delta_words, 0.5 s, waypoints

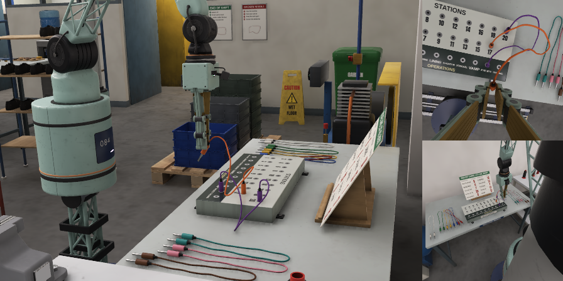R -41 419 1528, -2 99 -10, -30 -10 -95, 13. Base. Camera 633, -1 26 96, 100 4 0

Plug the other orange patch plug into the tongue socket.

R right 56 down 6 away 70 tipnear 4 ccw 8 tipright 20 close 13
